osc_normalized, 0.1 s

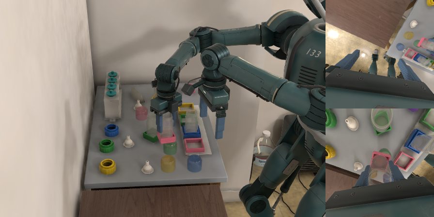R 539 -132 120, 1 0 -100, -90 -44 0, 51. L 486 144 291, 0 0 -100, 0 -100 0, 110. Base. Camera 910 1116 962, -24 -83 -51, -96 28 0

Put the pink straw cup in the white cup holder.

[-0.160, 0.006, -0.012, 0.001, -0.003, -0.059, 0.25, 0.000, 0.000, 0.000, 0.000, 0.000, 0.000, -1.00, 0.000, 0.000, 0.000]
